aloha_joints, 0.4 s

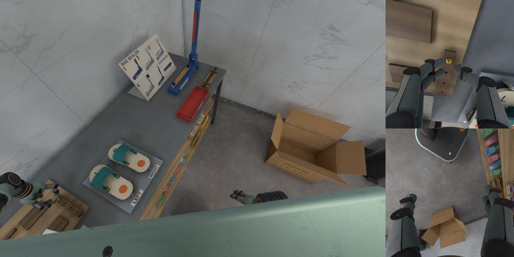R joints -51 0 135 0 -80 -32, 165 -237 957, 6 0 -100, 85 53 5, 126, tips 0 -75 146, 12 74 147, -12 74 147. L joints 2 46 50 53 -65 123, 333 629 871, -1 -1 -100, 90 -44 0, 18, tips 0 18 146, 12 -17 147, -12 -17 147. Torso joints 930. Base. Camera 120 -7 1678, 54 -7 -84, -13 -99 0
[0.029, 0.801, 0.872, 0.923, -1.140, 2.145, 0.14, 0.000, 0.018, 0.146, 0.012, -0.017, 0.147, -0.012, -0.017, 0.147, -0.892, 0.008, 2.351, 0.006, -1.397, -0.554, 1.00, 0.000, -0.075, 0.146, 0.012, 0.074, 0.147, -0.012, 0.074, 0.147, 0.930, 0.000, 0.000, 0.000]

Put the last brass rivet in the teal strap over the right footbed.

[0.042, 0.785, 0.852, 0.903, -1.129, 2.139, 0.14, 0.000, 0.019, 0.146, 0.012, -0.017, 0.147, -0.012, -0.018, 0.147, -0.891, 0.005, 2.350, 0.004, -1.397, -0.556, 1.00, 0.000, -0.075, 0.146, 0.012, 0.074, 0.147, -0.012, 0.074, 0.147, 0.930, 0.000, 0.000, 0.000]
